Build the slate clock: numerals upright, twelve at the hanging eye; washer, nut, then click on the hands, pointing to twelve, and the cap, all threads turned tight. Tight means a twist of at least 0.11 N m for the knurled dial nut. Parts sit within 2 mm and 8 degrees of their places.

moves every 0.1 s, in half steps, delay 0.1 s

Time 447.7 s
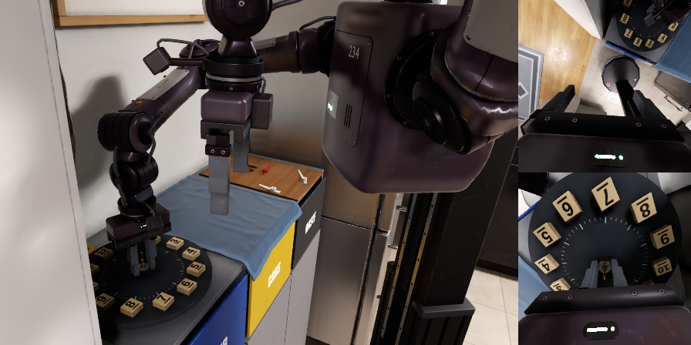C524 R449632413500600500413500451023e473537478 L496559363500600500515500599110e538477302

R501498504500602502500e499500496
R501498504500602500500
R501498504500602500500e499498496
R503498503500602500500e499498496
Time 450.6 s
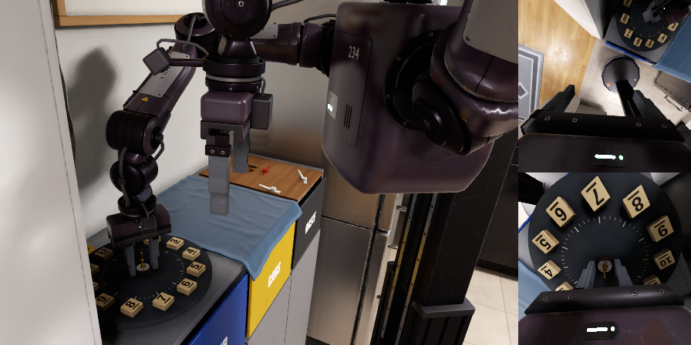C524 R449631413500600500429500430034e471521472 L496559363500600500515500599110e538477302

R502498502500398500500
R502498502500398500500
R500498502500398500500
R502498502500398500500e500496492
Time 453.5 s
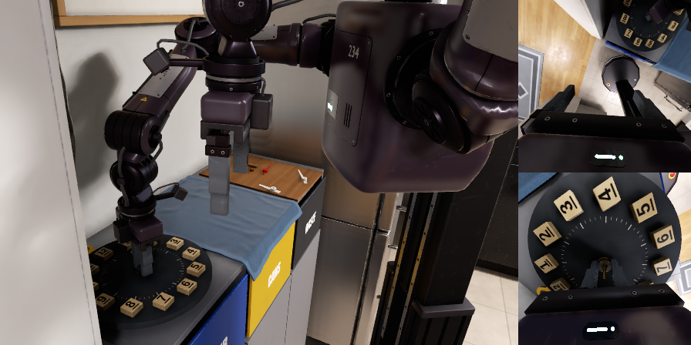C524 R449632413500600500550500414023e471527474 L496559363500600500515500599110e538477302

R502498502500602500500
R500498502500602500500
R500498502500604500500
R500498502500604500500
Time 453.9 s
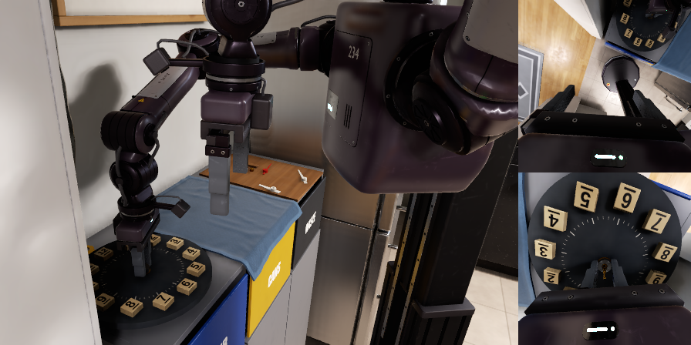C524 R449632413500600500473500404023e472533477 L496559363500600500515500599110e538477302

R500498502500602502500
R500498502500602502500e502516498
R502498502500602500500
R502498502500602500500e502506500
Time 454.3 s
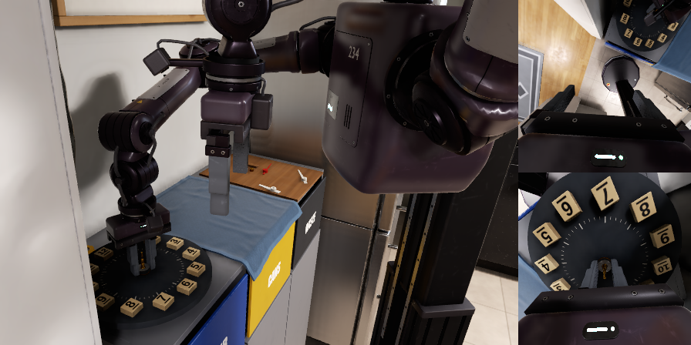C524 R449632413500600500413500451023e473537478 L496559363500600500515500599110e538477302

R502498502500602500500
R502498502500602500500e499498494
R502498502500602500500
R502498502500602500500e500498498
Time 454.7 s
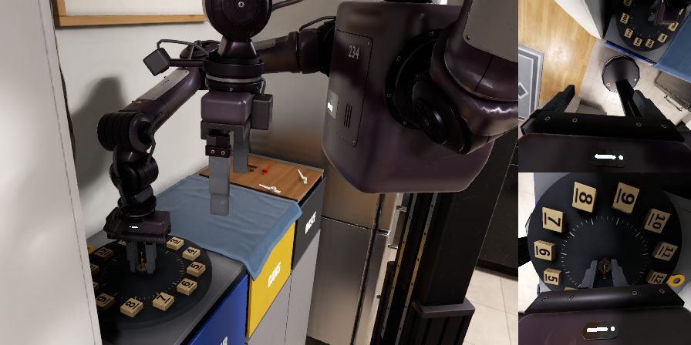C524 R449632413500600500404500528023e473538478 L496559363500600500515500599110e538477302

R502498502500602500500e499498496
R502498502500602500500e499496496
R502498502500602500500
R502498502500602500500e502512498
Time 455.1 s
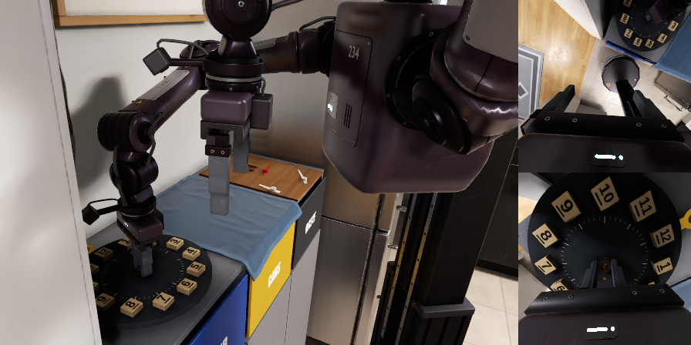C524 R449632413500600500444500583023e473537478 L496559363500600500515500599110e538477302

R502496502500580500500
R502496502500538500500
hold
hold
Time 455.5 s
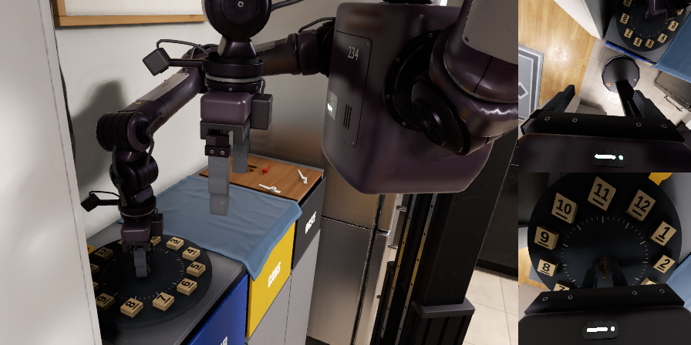C524 R449632413500600500487500599023e474540478 L496559363500600500515500599110e538477302

hold
hold
hold
R502494502
hold
hold
R502494502500500500511
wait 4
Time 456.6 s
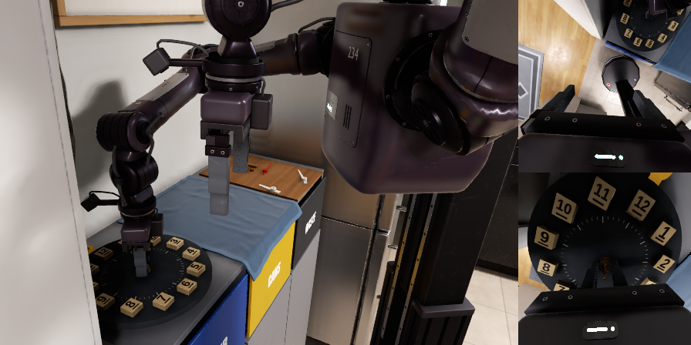C524 R449631413500600500486500599032e473539478 L496559363500600500515500599110e538477302

hold
R502500502500476500500
R502500502500432500500
R502500502500404500500
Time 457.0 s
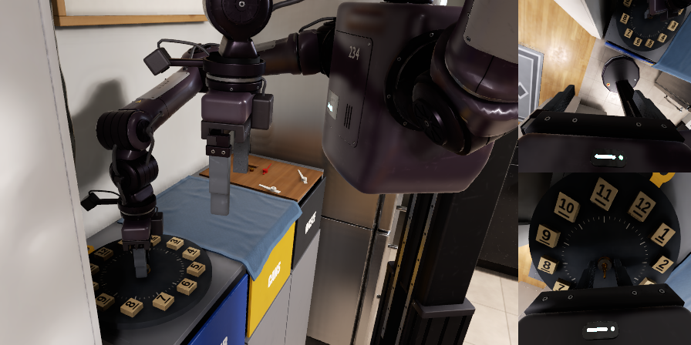C524 R449631413500600500472500596034e473538478 L496559363500600500515500599110e538477302

R502498502500398500500e493472487
R502498502500396500500
R501498504500396500500
R503498503500396500500
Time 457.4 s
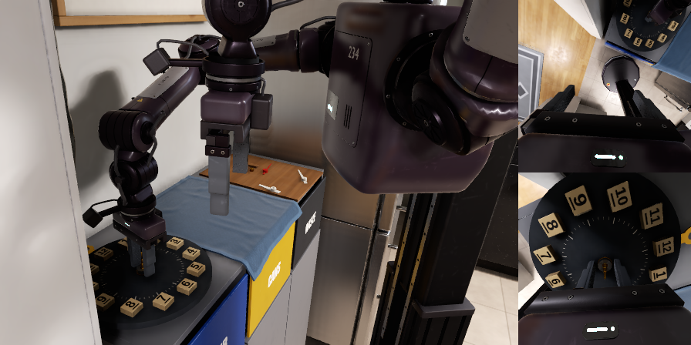C524 R449631413500600500412500547034e472533477 L496559363500600500515500599110e538477302

R502498502500396500500
R502500502500396500500e497472484
R502498502500396500500
R502498502500396500500
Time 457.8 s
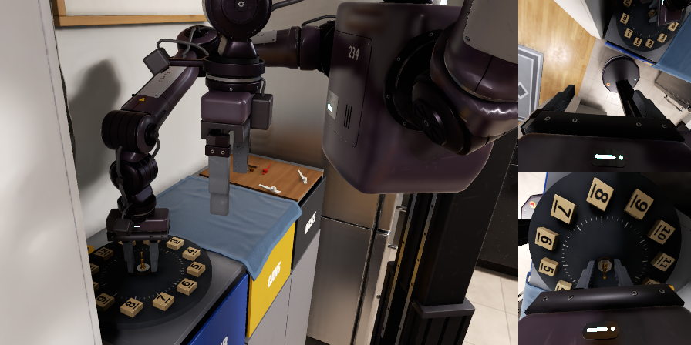C524 R449631413500600500405500469034e471527474 L496559363500600500515500599110e538477302

R502498502500396500500e498472482
R500498502498396500500
R500498502498396500500
R502498502500394500500e501470475
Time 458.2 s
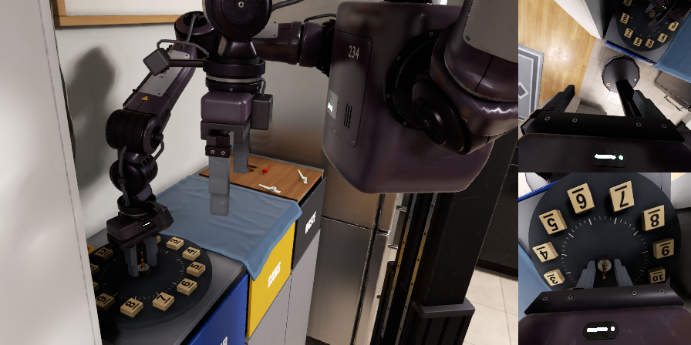C524 R449631413500600500457500410034e471520471 L496559363500600500515500599110e538477302

R502498502500396500500
R502498502500396500500e501486485
R502498502500396500500e500498492
R503500503500396500500e500502498
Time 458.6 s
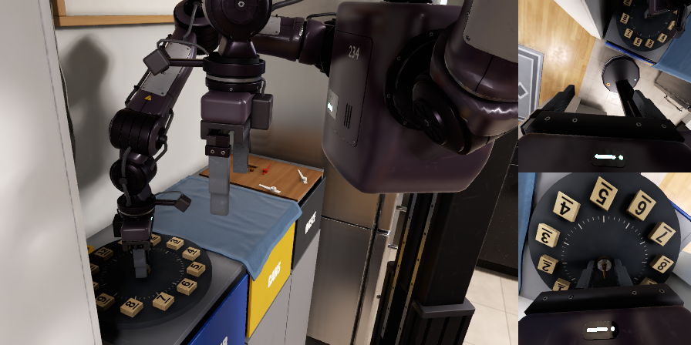C524 R449631413500600500536500407034e471516468 L496559363500600500515500599110e538477302

R501498504500396500500e500502500
R502498502500396500500e500502498
R502498502500396500500e500500498
R502498502500396500500e500502498
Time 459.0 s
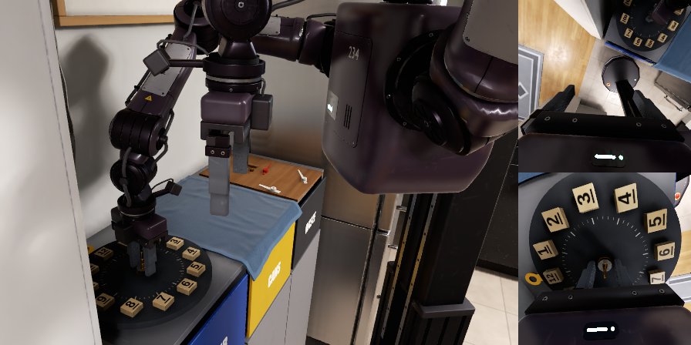C524 R449631413500600500592500461034e471516468 L496558363500600500515500599110e538477302

R502500502500396498500e500508498
R502500502500396498500
R500498502500396500500e501496494
R502496502498394500500
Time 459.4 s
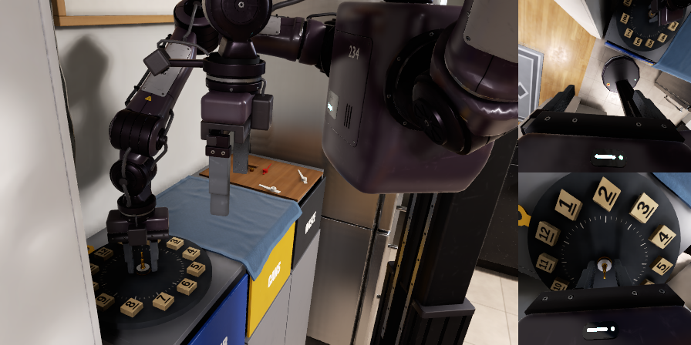C524 R449631413500600501592500539034e471515468 L496559363500600500515500599110e538477302

R505500503500396500500
R500498502500420500500
R500498502500462500500
hold
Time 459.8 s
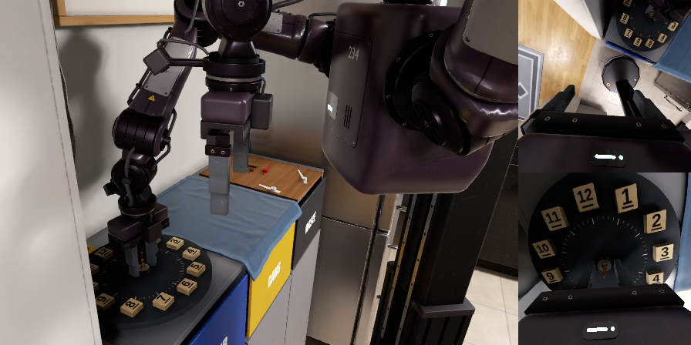C524 R449631413500600500548500588034e472511465 L496559363500600500515500599110e538477302

hold
R502500502500502500480
hold
R502498502
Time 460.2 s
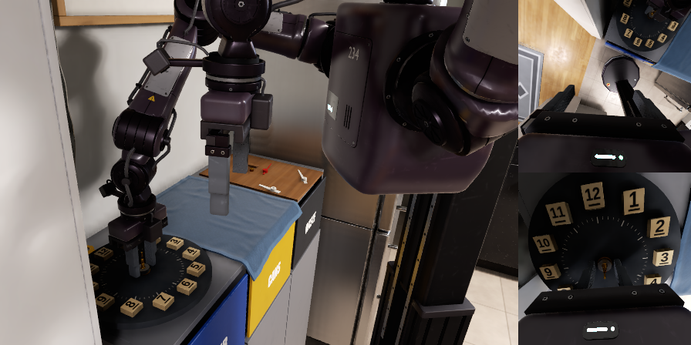C524 R449631413500600500548500588034e472511465 L496559363500600500515500599110e538477302

hold
hold
hold
R502498502500524500500
